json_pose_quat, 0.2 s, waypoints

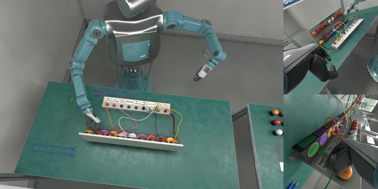R 605 -394 101, 78 -41 -48, 42 90 -9, 0, tips 19 39 107, 19 50 108, 6 45 62. L 370 398 189, -17 -20 -96, -77 64 0, 10, tips 18 -29 106, 18 -64 107, 7 -44 75. Base. Camera 919 -156 1293, -40 11 -91, 20 98 3
{"right": {"position": [0.605, -0.394, 0.101], "rotation": [0.489, 0.162, 0.844, -0.150], "gripper": 0.000, "thumb": [0.019, 0.039, 0.107], "index": [0.019, 0.050, 0.108], "middle": [0.006, 0.045, 0.062]}, "left": {"position": [0.370, 0.398, 0.189], "rotation": [0.120, 0.419, -0.898, 0.056], "gripper": 0.010, "thumb": [0.018, -0.029, 0.106], "index": [0.018, -0.064, 0.107], "middle": [0.007, -0.044, 0.075]}, "base": [0.000, 0.000, 0.000]}

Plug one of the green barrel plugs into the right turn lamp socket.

{"right": {"position": [0.605, -0.393, 0.099], "rotation": [0.482, 0.154, 0.847, -0.164], "thumb": [0.020, 0.052, 0.099], "index": [0.022, 0.038, 0.100], "middle": [0.007, 0.045, 0.062]}, "left": {"position": [0.370, 0.397, 0.189], "thumb": [0.018, -0.029, 0.107], "index": [0.017, -0.064, 0.107]}, "base": [0.000, 0.001, 0.000]}
